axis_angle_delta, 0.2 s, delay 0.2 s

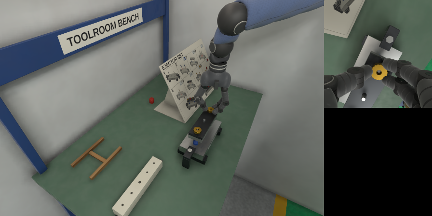R 672 -343 145, -1 0 -100, -85 -52 1, 16, tips 0 -21 176, 15 17 177, -15 18 178. Base. Camera 419 265 655, 50 -59 -63, -77 -64 -1

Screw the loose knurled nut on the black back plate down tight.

position: 0.1 -0.4 0.0; rotation: -0.02 0.00 -1.00 44.2; gripper: 0.1; thumb: 0.0 1.7 -0.8; index: 0.0 -1.2 -0.5; middle: 0.0 -1.5 -0.6
base: 0.0 0.0 0.0
